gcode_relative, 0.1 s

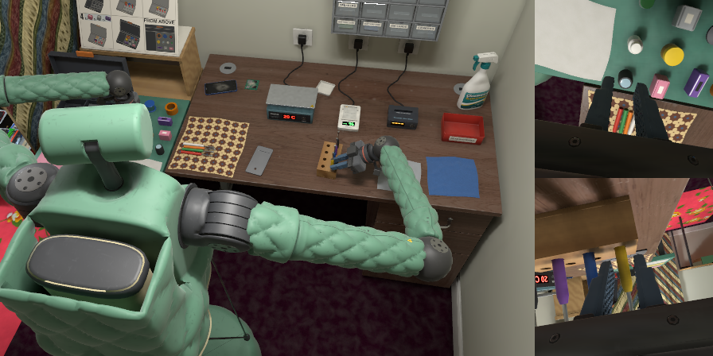R 631 -459 234, 0 82 -57, -100 0 0, 23. L 624 288 334, 0 0 -100, 100 0 0, 23. Base. Camera -483 -491 1673, 57 15 -81, 19 -98 -5

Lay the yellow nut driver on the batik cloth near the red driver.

T1 G91 G1 X0.0 Y0.4 Z0.4
